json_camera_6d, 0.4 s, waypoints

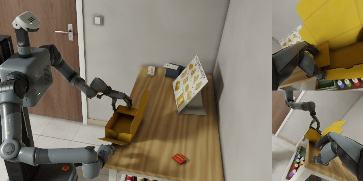R -157 340 1412, 12 47 88, 31 -86 42, 32, tips 16 22 124, 26 71 124, 6 71 125, -15 71 121. L -86 113 1722, 24 86 45, -97 23 8, 80, tips 17 2 123, 28 -95 125, 6 -95 124, -17 -95 121. Base. Camera 1870, 6 -85 -53
{"right": {"position": [-0.157, 0.340, 1.412], "rotation": [-0.944, -0.221, 0.245, 0.308, -0.856, 0.415], "gripper": 0.032, "thumb": [0.016, 0.022, 0.124], "index": [0.026, 0.071, 0.124], "middle": [0.006, 0.071, 0.125], "ring": [-0.015, 0.071, 0.121]}, "left": {"position": [-0.086, 0.113, 1.722], "rotation": [0.030, 0.452, -0.891, -0.971, 0.225, 0.082], "gripper": 0.080, "thumb": [0.017, 0.002, 0.123], "index": [0.028, -0.095, 0.125], "middle": [0.006, -0.095, 0.124], "ring": [-0.017, -0.095, 0.121]}, "base": [0.000, 0.000, 0.000]}

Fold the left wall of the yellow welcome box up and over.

{"right": {"position": [-0.153, 0.340, 1.423], "rotation": [-0.943, -0.227, 0.245, 0.307, -0.876, 0.371], "gripper": 0.032, "thumb": [0.016, 0.023, 0.124], "index": [0.025, 0.071, 0.124], "middle": [0.006, 0.071, 0.125], "ring": [-0.015, 0.072, 0.121]}, "left": {"position": [-0.087, 0.124, 1.731], "rotation": [0.034, 0.446, -0.894, -0.980, 0.191, 0.058], "gripper": 0.064, "thumb": [0.018, -0.001, 0.124], "index": [0.028, -0.095, 0.125], "middle": [0.006, -0.087, 0.126], "ring": [-0.017, -0.094, 0.121]}, "base": [0.000, 0.000, -0.001]}
